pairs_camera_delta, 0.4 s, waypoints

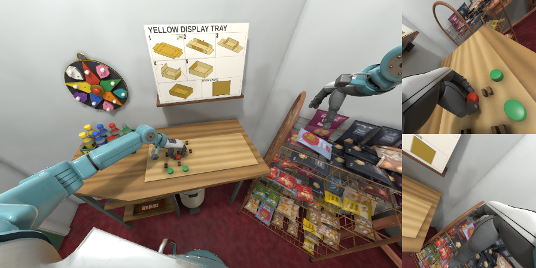R 382 -63 432, 0 72 70, 26 -67 69, 96, tips 15 -12 123, 21 106 124, 4 106 125. L -118 116 698, 0 71 70, -89 32 -33, 22, tips 15 -28 124, 21 -66 125, 4 -65 125. Base. Camera 594, 0 -72 -70

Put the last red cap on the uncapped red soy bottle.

R: position x=+0 y=+0 z=+0 | L: position x=-3 y=-10 z=-8 rotation rx=+0.0 ry=-0.4 rz=-0.3 grip=-15 thumb thumb_x=+0 thumb_y=-6 thumb_z=-1 index index_x=+0 index_y=+4 index_z=-1 middle middle_x=+0 middle_y=+3 middle_z=-1 | base forward=+0 left=+0 turn_left=+0.0
